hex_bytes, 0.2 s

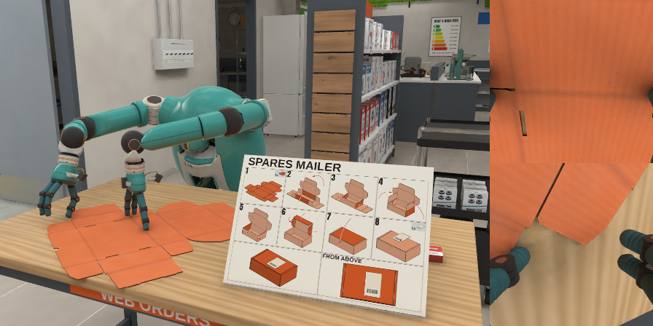R -577 467 1312, -15 92 -37, -37 -40 -84, 76, tips 0 -44 145, 12 48 147, -12 48 147. L -331 485 1298, -1 100 0, 51 1 -86, 126, tips 0 76 145, 12 -75 146, -12 -75 147. Base. Camera 501, 0 24 97, 100 1 0

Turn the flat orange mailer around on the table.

7E267B75980080080050A8007D88008008008008008008008008008008037FC9D1000800800800800800800800800800800800800
